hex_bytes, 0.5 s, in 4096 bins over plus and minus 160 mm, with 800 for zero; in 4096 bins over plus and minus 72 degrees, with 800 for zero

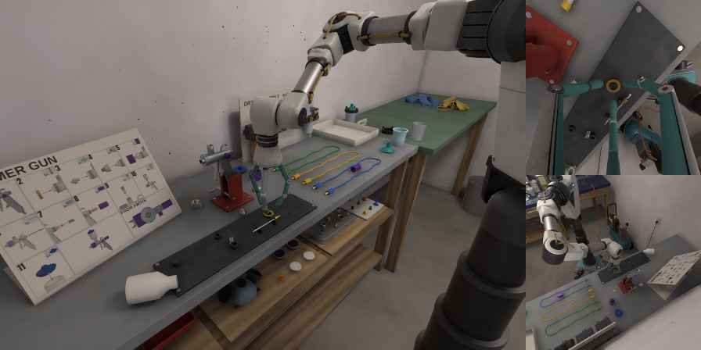R 9 483 727, 0 100 0, 74 0 -67, 46, tips 0 -29 199, 25 14 200, -25 14 200. Base. Camera 530, -1 46 89, 100 2 0

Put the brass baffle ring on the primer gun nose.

7FD801909800800800BD3800800800800800800800800800800800800
